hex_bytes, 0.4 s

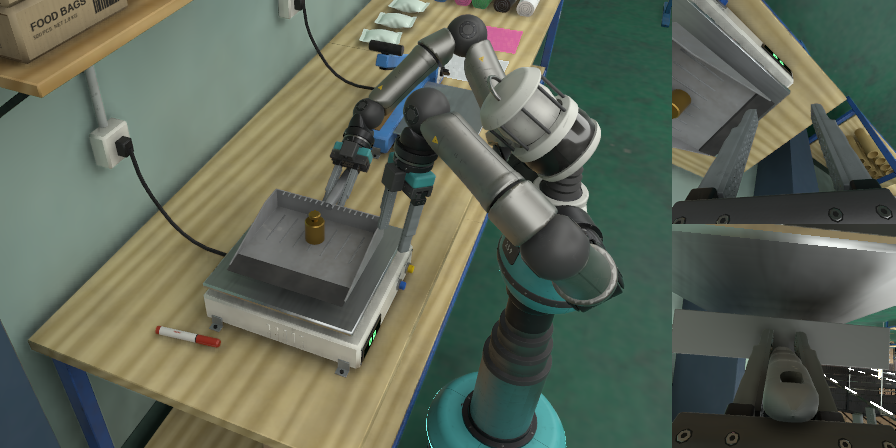R 1 868 1088, -34 49 -80, 92 -1 -39, 22. L 105 731 841, -15 98 -8, 46 0 -89, 55. Camera 1042, 1 65 76, 100 -1 0

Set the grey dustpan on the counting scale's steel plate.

99B79B85B800800800FFF8048058028008008004F4
